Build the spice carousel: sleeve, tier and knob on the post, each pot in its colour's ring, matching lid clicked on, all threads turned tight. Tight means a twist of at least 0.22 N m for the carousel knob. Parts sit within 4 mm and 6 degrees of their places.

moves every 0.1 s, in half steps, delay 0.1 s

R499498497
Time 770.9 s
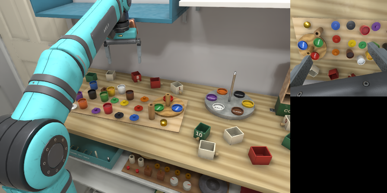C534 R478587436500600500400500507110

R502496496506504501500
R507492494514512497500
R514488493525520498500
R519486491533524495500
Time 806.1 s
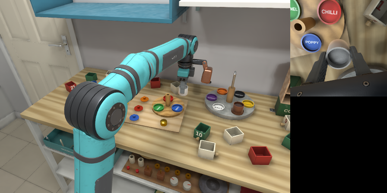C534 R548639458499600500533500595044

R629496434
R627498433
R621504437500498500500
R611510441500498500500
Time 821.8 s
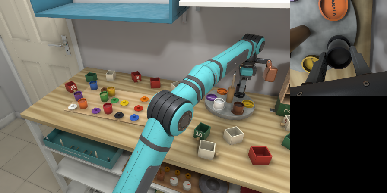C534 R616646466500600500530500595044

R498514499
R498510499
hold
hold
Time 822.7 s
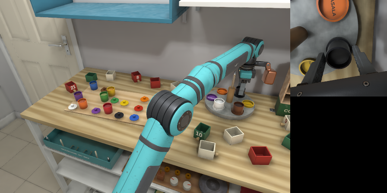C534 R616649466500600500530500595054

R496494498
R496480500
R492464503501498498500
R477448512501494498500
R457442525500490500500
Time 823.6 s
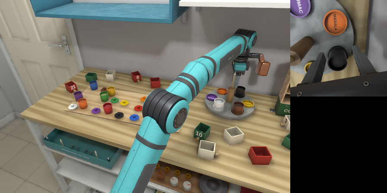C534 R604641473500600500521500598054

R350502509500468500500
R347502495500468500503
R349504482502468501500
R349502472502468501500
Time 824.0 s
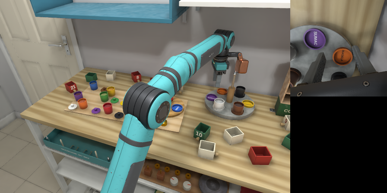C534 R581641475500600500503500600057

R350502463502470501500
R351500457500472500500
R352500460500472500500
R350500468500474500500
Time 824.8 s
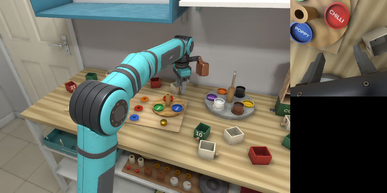C534 R535642468501600500473500596057

R351496538499480502500
R352494540502482501500
R352492540502484501500
R352492540502484501500
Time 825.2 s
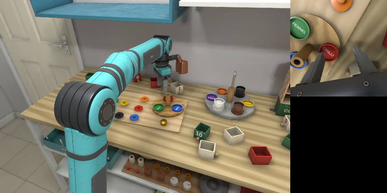C534 R511642474500600500463500593057

R351492538500484500500
R350492535499486502500
R349492533499486502500
R348492530501486503500
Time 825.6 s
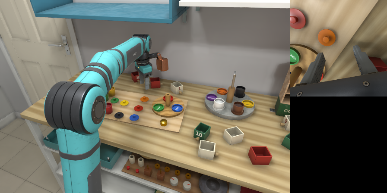C534 R488641480501600500455501589057

R348492528502486501500
R350492524502486501500
R353492523500486500500
R360496520499488502500
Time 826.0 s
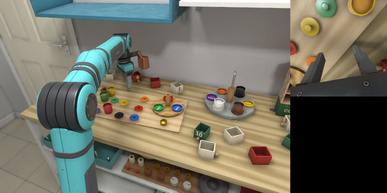C534 R465640484501600500448500586057

R388506517499490502500
R419514511
R455512504
hold
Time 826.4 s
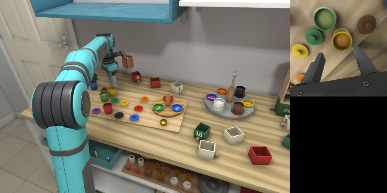C534 R447642487500600500444501583057

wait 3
R501498498
hold
R503498499
R503500499
hold
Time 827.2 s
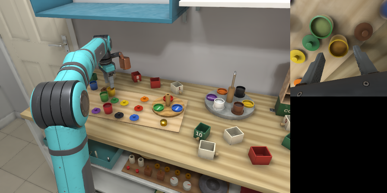C534 R446642487500600500444500583057

hold
hold
R502508496
R502522496
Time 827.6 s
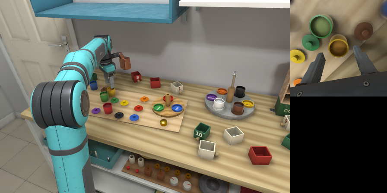C534 R446643487500600500444500583057

R502538496
R501550498
R501548498
R501538498
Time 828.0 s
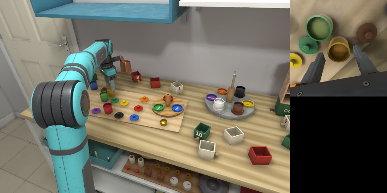C534 R446650487500600500444500583057

R501522498
hold
R501502498
R501500498500500500460
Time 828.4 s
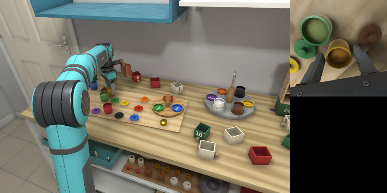C534 R446653487500600500444500583057

R501498498500500500460
R501498498500500500460
R501498498500500500490
R501498498502500501490
R501498498502500501490
hold
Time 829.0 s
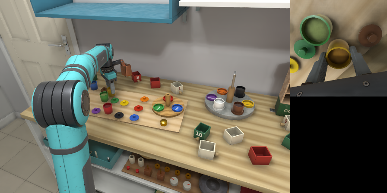C534 R446653487500600500444500583044

hold
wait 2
R501482498
R506462496500498500500
R526436491
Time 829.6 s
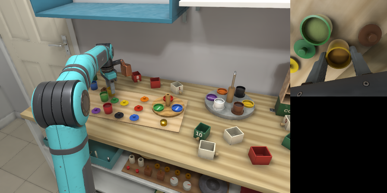C534 R446651487500600500444500583044

R551420483500496500500
R586428476500494500500
R615446467500490500500
R634464462501488498500
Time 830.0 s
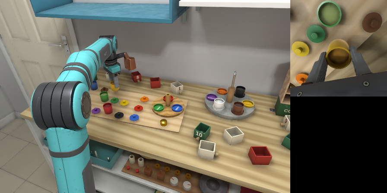C534 R457641484499600500441500581044

R642474459501488498500
R645478458501488498500
R646480459500488500500
R647480457498488499500
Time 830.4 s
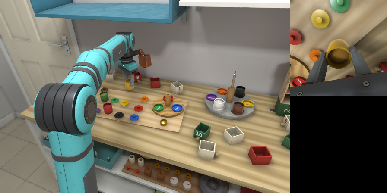C534 R480637478499600500436499577044

R647480457499488497500
R646480454499488497500
R646480454501488498500
R644480454500488500500
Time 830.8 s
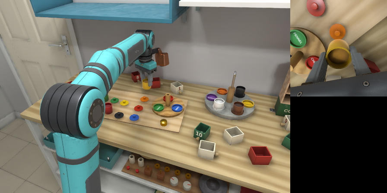C534 R503634472500600500431500572044

R644480454500488500500
R643478451501488498500
R641476450501488498500
R640474447499488497500
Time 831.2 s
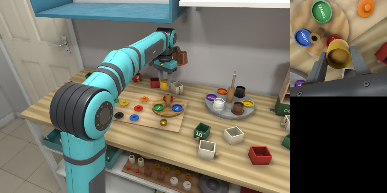C534 R526632465499600500426499568044

R639472445499488497500
R639470445499490497500
R638470444500490500500
R638468444500488500500
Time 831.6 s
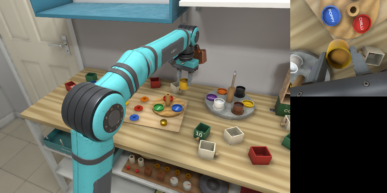C534 R548628456500600500422500563044

R639468445500488500500
R639470445501488498500
R640474447499488497500
R641478450499488497500
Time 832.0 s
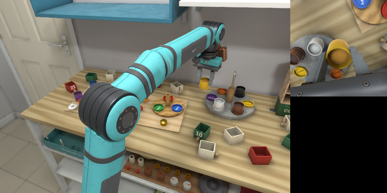C534 R571623448500600500418499558044

R643484453498488499500
R646492461500488500500
R645500471500488500500
R644508488501488498500
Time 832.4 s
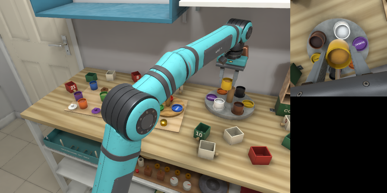C534 R594622442499600500415499552044

R639520506501488498500
R618540514501488498500
R594562519
R564578514500494500500
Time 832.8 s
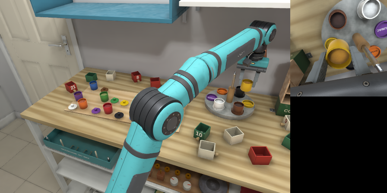C534 R614628444500600500412500547044

R539584510
R520580504
R508564501
R501540498
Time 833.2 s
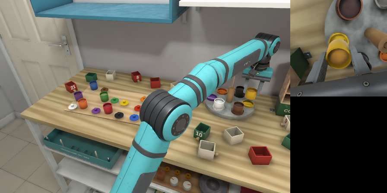C534 R619641445499600500411499546044

R498520499
hold
hold
hold
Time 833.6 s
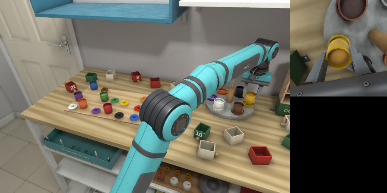C534 R619644445500600500411499546044

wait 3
R496494498
hold
hold
R496502498
R496512498
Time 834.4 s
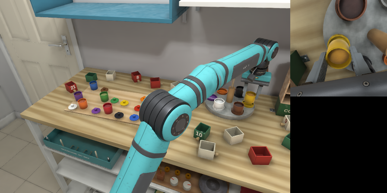C534 R619644445500600500411499546044

R496518498
R496520498
R496518498
R496516498
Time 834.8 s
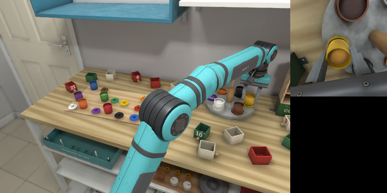C534 R619647445499600500411499546044

hold
hold
hold
hold
R498496499500500500511
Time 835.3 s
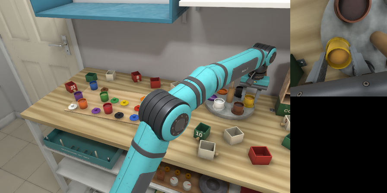C534 R618649446500600500411500546044

hold
hold
hold
R497488497
R496472494
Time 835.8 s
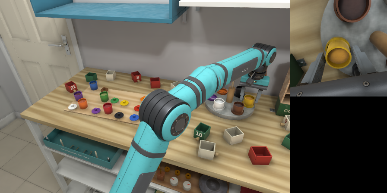C534 R618648446499600500411499546055

R485452478
R472436455
R452438425501502498500
R433454399
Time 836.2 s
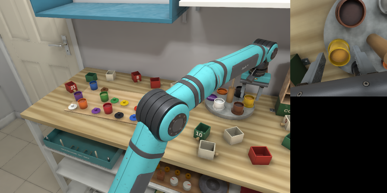C534 R615641440500600500411500546055

R415472389500504500500
R398486388
R383494403500504500500
R368496421
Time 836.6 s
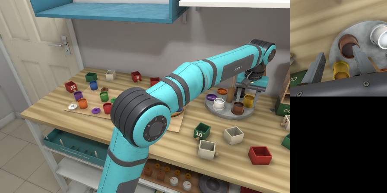C534 R601638424500600501412500547055

R357496442
R351498462
R347498480
R344498498
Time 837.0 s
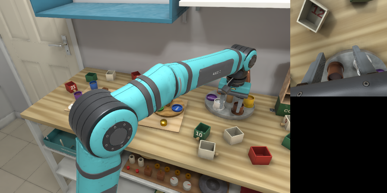C534 R578638416500600500412500548055

R347496512
R345496525
R347496532
R348498539
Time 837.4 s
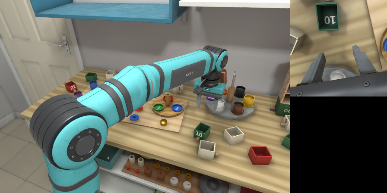C534 R554638419501600500412500548055

R349498541
R349498546
R352496549
R351496551
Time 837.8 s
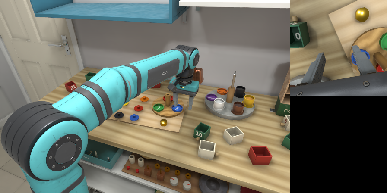C534 R531638426501600500412501548055

R353496552
R352498554
R354496555
R354496556499498502500
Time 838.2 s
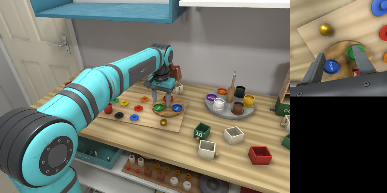C534 R508638435501600500412501548055

R354498556
R353498558
R355498559
R355496559
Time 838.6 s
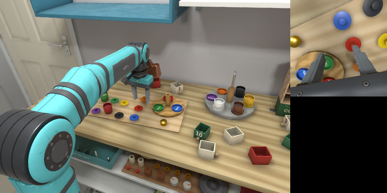C534 R486638444501600499412501547055

R355496559
R355496559502498501500
R355498559
R355498559
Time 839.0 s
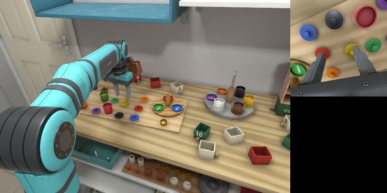C534 R463638453501600500412501547055

R354498561
R354498561
R356498562
R356498560
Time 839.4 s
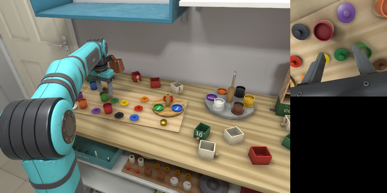C534 R440638462501600500411501546055

R356498560501498503500
R356498560
R359502559
R364506557
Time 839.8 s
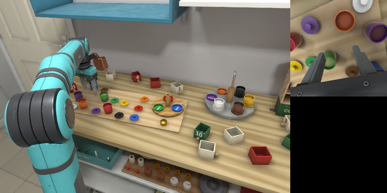C534 R418638472501600500411500546055

R385516548
R415524535
R450524520
R474516509
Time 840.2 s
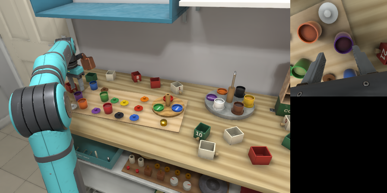C534 R402641479500600500411500546055

hold
hold
hold
hold
hold
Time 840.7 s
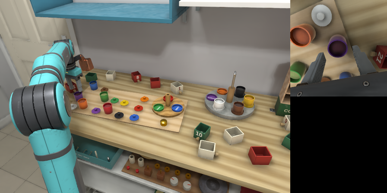C534 R401642479500600500411500546055

hold
R505496498
R507498499
hold
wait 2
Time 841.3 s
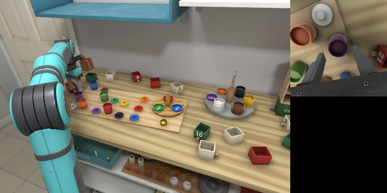C534 R402643479500600500411500546055

R502508496
R502520496
R502538496
R503550499
R503548499
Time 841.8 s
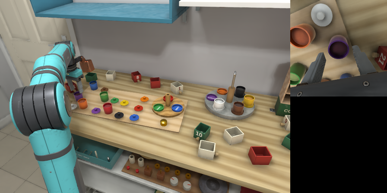C534 R402646479500600500411500546055

R503538499
R502522496
R502510496
hold
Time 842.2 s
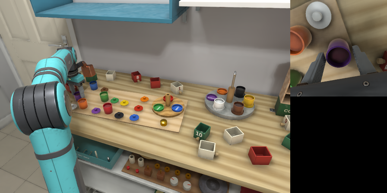C534 R402653479500600500411500546055

R501498498500500500460
R503498499500500500460
R503498499500500500460
R503498499500500500490
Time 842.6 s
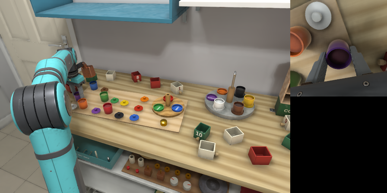C534 R402653479500600500411500546044

R501498498500500500490
R501498498500500500490
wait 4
R503482499
R507464499
R524436495
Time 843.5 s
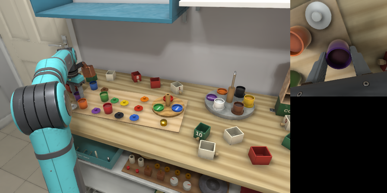C534 R402651479500600500411500546044

R545420491
R579426488
R609444486
R629464484
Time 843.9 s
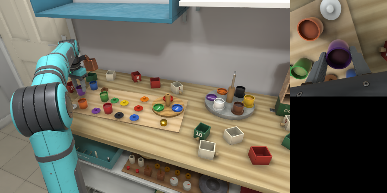C534 R412641478500600500411500546044

R641478482
R645486482
R648490481
R648492481
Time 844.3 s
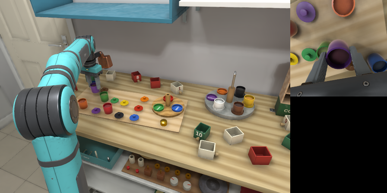C534 R434638476499600500411499546044

R648494481
R648496481
R648496481
R647496483
